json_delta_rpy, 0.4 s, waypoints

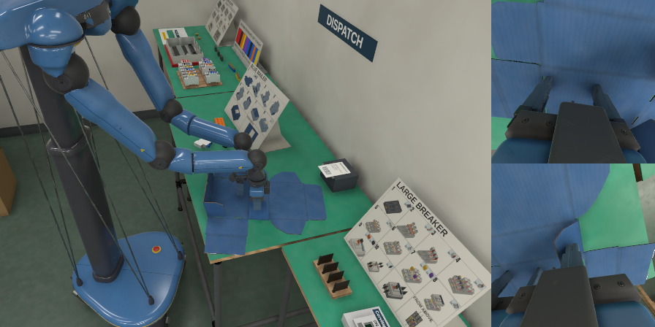R 612 -83 53, 7 1 -100, 7 -100 0, 0. L 535 65 15, 1 0 -100, 1 -100 0, 80. Base. Camera 639 -1104 1076, -6 78 -63, 99 11 4

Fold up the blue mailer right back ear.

{"right": {"position": {"x": -0.5, "y": 19.1, "z": -28.6}, "rotation": {"roll": 0.2, "pitch": 0.1, "yaw": 0.0}, "grip": 0.05}, "left": {"position": {"x": -0.5, "y": 0.7, "z": -4.2}, "rotation": {"roll": 0.0, "pitch": -0.1, "yaw": -0.1}}, "base": {"forward": 0.0, "left": 0.2, "turn_left": 0.0}}
